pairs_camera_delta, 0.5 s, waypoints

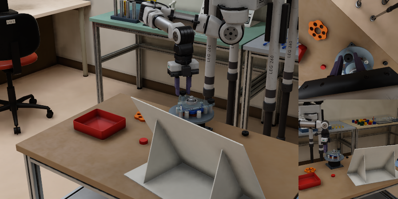R 130 -32 1733, 2 91 40, 96 -12 23, 32. Base. Camera 1591, -1 -92 -40

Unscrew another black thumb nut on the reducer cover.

position x=+0 y=+1 z=+0 rotation rx=+1.1 ry=+64.3 rz=+28.2 | base forward=+0 left=+0 turn_left=+0.0
